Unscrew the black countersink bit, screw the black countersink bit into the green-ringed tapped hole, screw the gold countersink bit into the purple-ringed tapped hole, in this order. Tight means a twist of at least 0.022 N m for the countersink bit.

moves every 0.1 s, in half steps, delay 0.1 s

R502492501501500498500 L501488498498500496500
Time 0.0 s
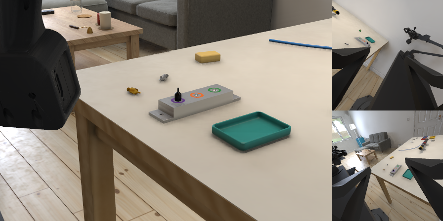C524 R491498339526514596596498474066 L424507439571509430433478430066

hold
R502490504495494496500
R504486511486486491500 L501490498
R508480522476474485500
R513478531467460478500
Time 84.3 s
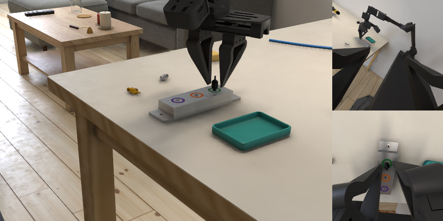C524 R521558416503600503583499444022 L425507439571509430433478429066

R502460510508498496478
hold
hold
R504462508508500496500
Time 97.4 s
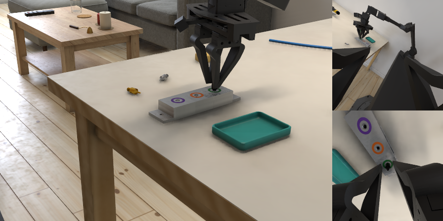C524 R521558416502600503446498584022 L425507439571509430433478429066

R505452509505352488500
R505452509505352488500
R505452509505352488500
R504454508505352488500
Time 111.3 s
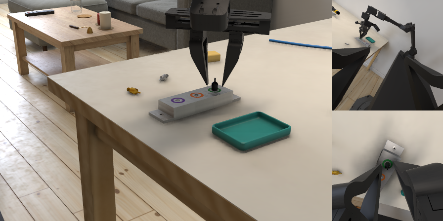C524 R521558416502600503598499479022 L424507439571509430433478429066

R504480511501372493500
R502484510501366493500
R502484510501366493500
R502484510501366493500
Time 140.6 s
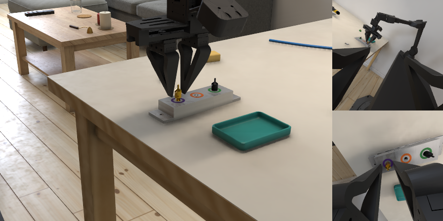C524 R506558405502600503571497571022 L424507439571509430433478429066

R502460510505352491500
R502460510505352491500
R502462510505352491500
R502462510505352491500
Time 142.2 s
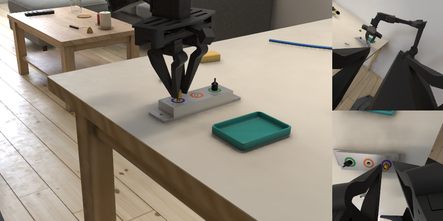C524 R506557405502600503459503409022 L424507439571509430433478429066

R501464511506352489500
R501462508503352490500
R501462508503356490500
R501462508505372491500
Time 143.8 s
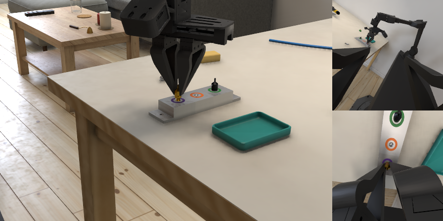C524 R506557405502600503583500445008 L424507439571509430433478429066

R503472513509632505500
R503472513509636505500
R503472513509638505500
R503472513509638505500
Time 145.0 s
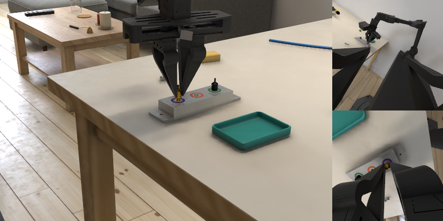C524 R506558406502600504402503483009 L424507439571509430433478429066

R505472509509638505500
R505472509509638505500
R505472509509636505500
R504472508509636505500
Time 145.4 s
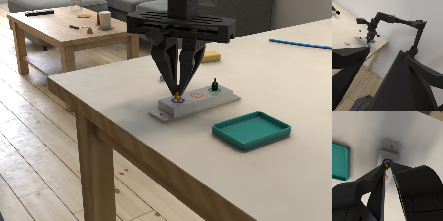C524 R507558406502600504420499560009 L424507439571509430433478429066

R504472508509638505500
R504472508509638505500
R504472508509638505500
R504472508509636505500
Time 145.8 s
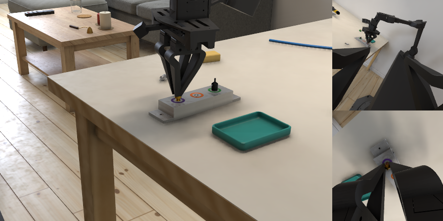C524 R507558406502600503488497599009 L424507439571509430433478429066

R504472508509638505500
R502472507509638505500
R501472508510638503500
R501472508510638503500
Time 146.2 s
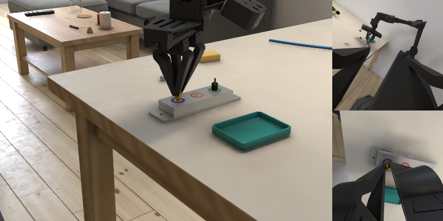C524 R507558406502600503564497577009 L424507439571509430433478429066

R501472508510638503500
R502472510510628503500
R501472511510612503500
R501472511510582500500
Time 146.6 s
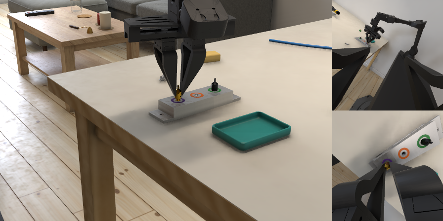C524 R507558405502600503600498509009 L424507439571509430433478429066

R503472513508548499500
hold
R504472511
hold
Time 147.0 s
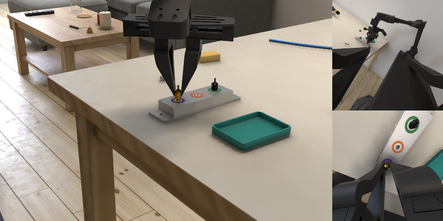C524 R506558405501600503598499480009 L424507439571509430433478429066

R504472511508500496513
hold
hold
hold
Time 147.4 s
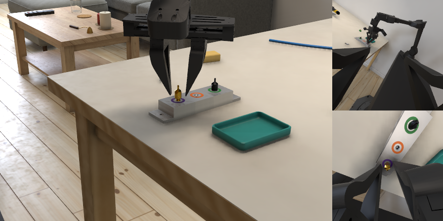C524 R506558406502600503598499480022 L424507439571509430433478429066

R501470508505474497500
R502470507504426495500
R502468507504382493500
R501466508503358490500
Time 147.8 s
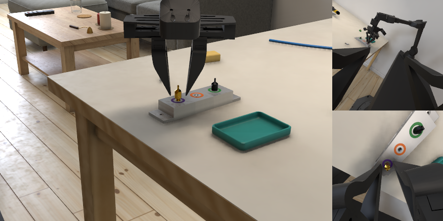C524 R506558406502600503599498514022 L424507439571509430433478429066

R501464508503354490500
R501462508503352490500
R501462508505352491500
R502462507505352491500
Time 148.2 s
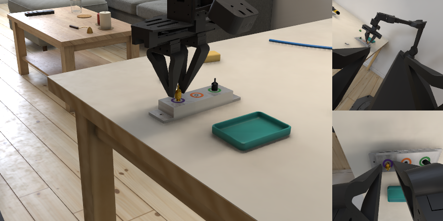C524 R506558406502600503553497584022 L424507439571509430433478429066

R502462507505352491500
R502462507505352491500
R504464508503352490500
R504464508503352490500
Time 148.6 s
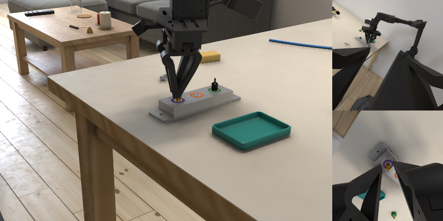C524 R506557406502600503469498595022 L424507439571509430433478429066

R504464508503352490500
R502462510503352490500
R502462510503352490500
R502462510503352490500
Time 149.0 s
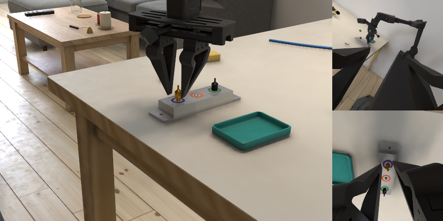C524 R506557405502600503407501537022 L424507439571509430433478429066

R502464510505352491500
R502464510505352491500
R502464510505352491500
R502464510505352491500
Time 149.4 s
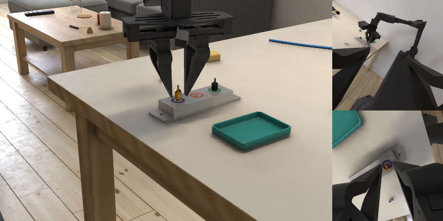C524 R506557405502600503412503452022 L424507439571509430433478429066

R502464510505352491500
R501464508503352490500
R501464508505352488500
R502464510505352488500
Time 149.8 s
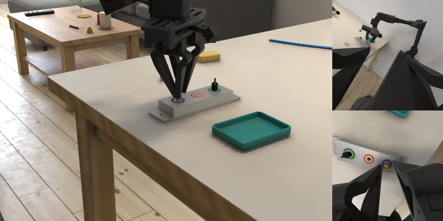C524 R506557405502600503480503402022 L424507439571509430433478429066

R502464510505352491500
R504464508505352491500
R504464508505364491500
R504464508505382491500
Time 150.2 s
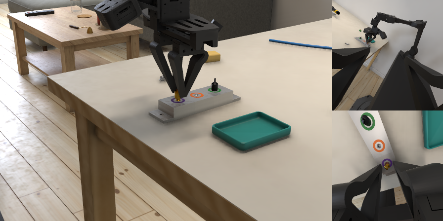C524 R506557405502600503562501422022 L424507439571509430433478429066

R504464508506416492500
R504464508507452495500
hold
hold
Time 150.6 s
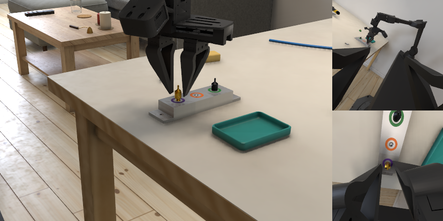C524 R506558405502600503586500450022 L424507439571509430433478429066

R504462508508498496478
hold
R504464508508500496500
hold
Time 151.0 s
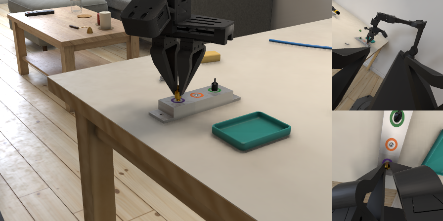C524 R506558405502600503587500450008 L424507439571509430433478429066

R502464510508508496500
R502466510508546499500
R503470513509590502500
R503470513510624503500
R501470514509634505500
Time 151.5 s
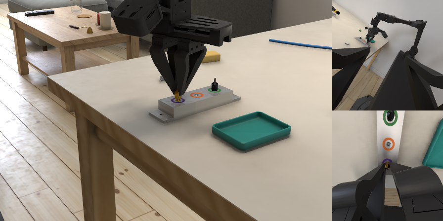C524 R506558405502600503567501426008 L424507439571509430433478429066

R503470513509638505500
R503470513509638505500
R504470514509638505500
R504470514509638505500
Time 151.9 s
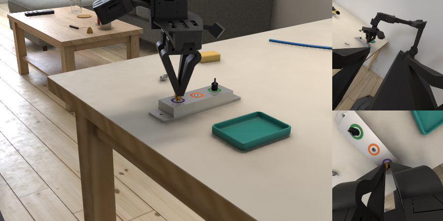C524 R506558406502600503493503400008 L424507439571509430433478429066

R504470514509638505500
R505470512509638505500
R505470512509638505500
R505470512509638505500
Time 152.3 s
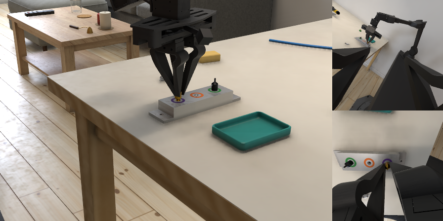C524 R506558406502600503423503437008 L424507439571509430433478429066

R505470512509638505500
R507470511509638505500
R507470511509638505500
R507470511509638505500
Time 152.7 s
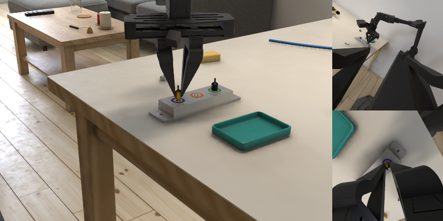C524 R506558406502600503401501513008 L424507439571509430433478429066

R507470511509638505500
R507470511509638505500
R507470511509638505500
R505470509510638503500
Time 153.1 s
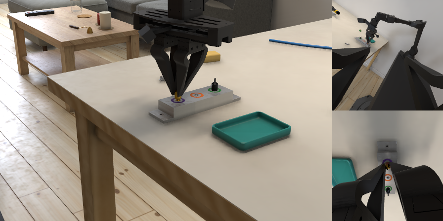C524 R507558406502600503441498581009 L424507439571509430433478429066

R505472509510638503500
R505472509510638503500
R505472509510638503500
R504470508510638503500
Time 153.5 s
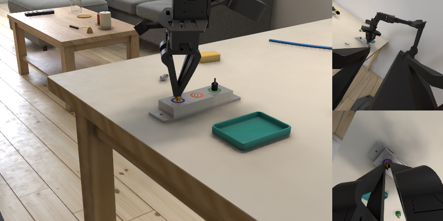C524 R507558406502600503518497598009 L424507439571509430433478429066

R504470508510638503500
R502470510510638503500
R502470510510638503500
R502470510512636502500
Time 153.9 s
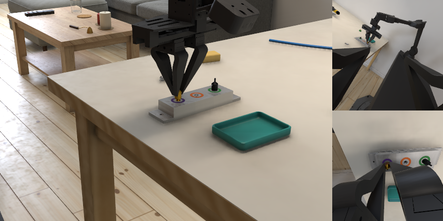C524 R507558406502600502584498554009 L424507439571509430433478429066

R501470511512622502500
R501470511512600502500
R503470513510564500500
hold
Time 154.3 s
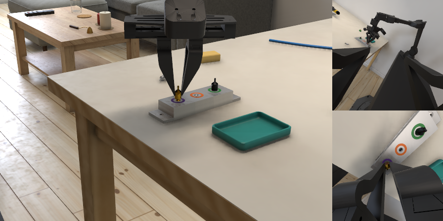C524 R506558405501600502599499488009 L424507439571509430433478429066

R504470511
hold
R504470511508502496513
hold
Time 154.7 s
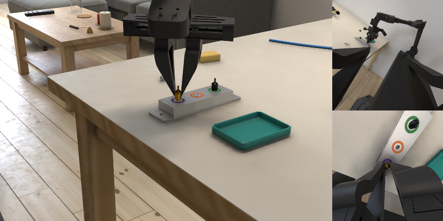C524 R506558405501600502598499481009 L424507439571509430433478429066

hold
hold
R502470510508492496500
R501470508507450495500
R502468507504402493500
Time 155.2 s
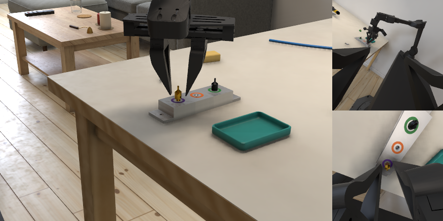C524 R507558406502600503598499482022 L424507439571509430433478429066

R501464506502366491500
R502460507503354490500
R501460508505350491500
R501460508505350491500
